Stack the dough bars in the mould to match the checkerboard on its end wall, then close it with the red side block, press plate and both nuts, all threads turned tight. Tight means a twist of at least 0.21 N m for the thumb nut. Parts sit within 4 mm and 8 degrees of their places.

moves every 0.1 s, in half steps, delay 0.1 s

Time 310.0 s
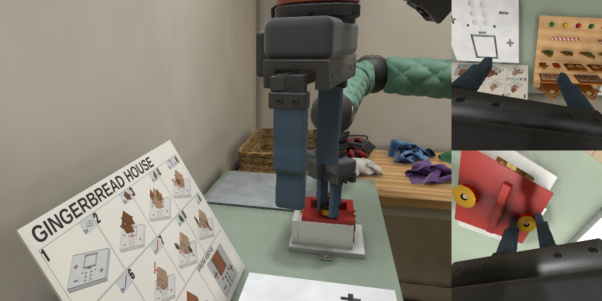C515 R557592460500600500524500403028e617526571 L520529334500600500456500410110e612497250

R504496501500614500500
R504496501500614500500
R502496501500610500490
R502496501500610500500
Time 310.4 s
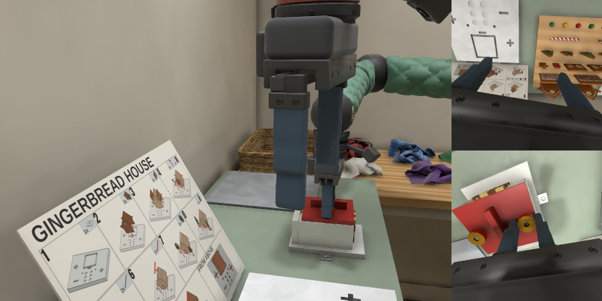C515 R557592460500600500446500416027e617525571 L520529334500600500456500410110e612498250

R502496501500612500500
R502496501500614500500e492500491
R502496501500612500500
R502496501500612500500
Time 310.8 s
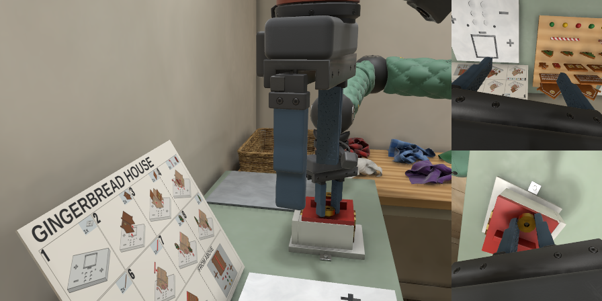C515 R557592460500600500402500479027e617525571 L520529334500600500456500410110e612497250

R502496501500614500500
R502496501500612500500e492500491
R502496501500614500500 Le484514503
R502496501500614500500
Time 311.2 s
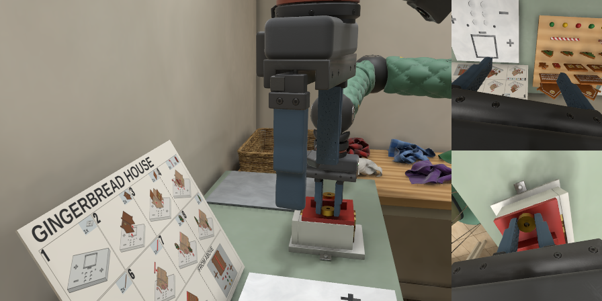C515 R557592460500600500417500556027e617525571 L520529334500600500456500410110e612496250

R502496501500614500500e496502494
R502496501500612500500 Le486510504
R502496501500614500500
R502496501500612500500
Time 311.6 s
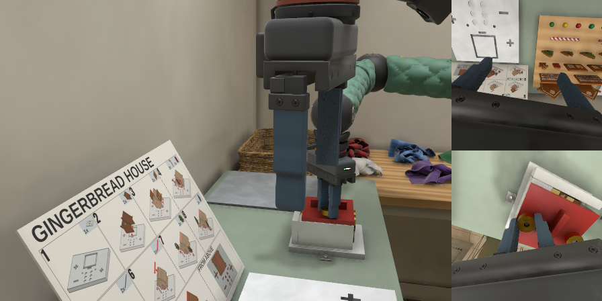C515 R557592460500600500483500598027e617524571 L519529334501600500456500410110e612497250

R502496501500612500500
R502496501500612500500
R502496501500614500500
R502496501500612500500
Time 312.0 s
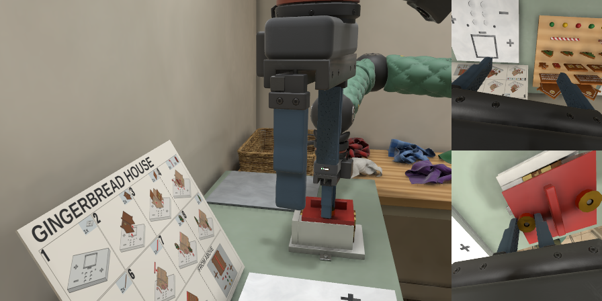C515 R557592460500600500559500581027e617525571 L520529334500600500456500410110e612498250

R502496501500614500500
R502496501500610500500
R502496501500594500500
R502496501500576500510e492498491
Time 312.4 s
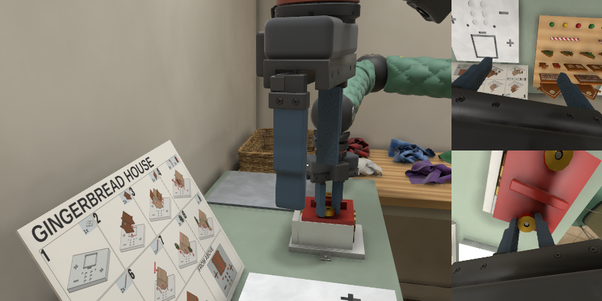C515 R557592460500600500599500516027e617525571 L520529334500600500456500410110e612498250

R502496501500544500500
hold
R502496501500502500500
hold
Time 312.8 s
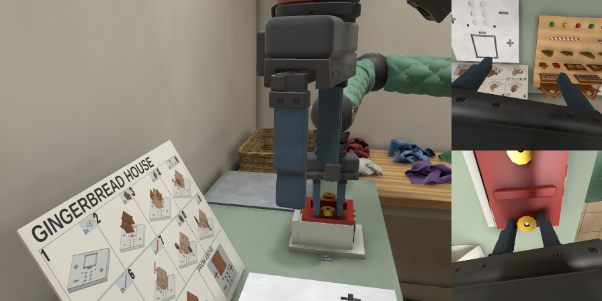C515 R557592460500600500599500489037e617524571 L520529334500600500456500410110e612497250

hold
R504498501500472500500
R504498501500442500500
R504498501500414500500
